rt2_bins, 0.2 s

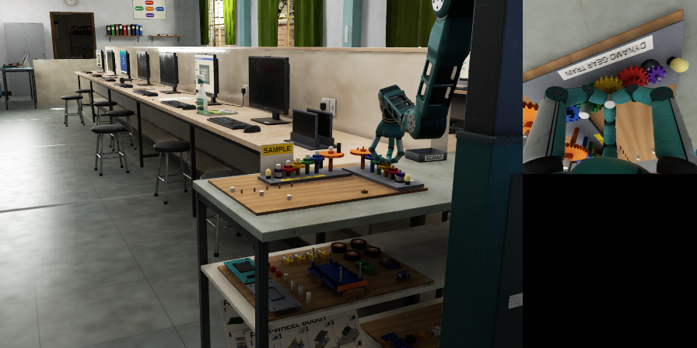R 504 -128 843, 1 8 -100, -67 74 5, 10, tips 0 -13 135, 11 7 135, -12 7 135. Base. Camera -959 968 1241, 89 -38 -24, -40 -92 0

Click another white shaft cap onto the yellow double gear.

0 128 127 123 128 128 128 255 128 128 128 128 128 128 128 128 128 128 128 128
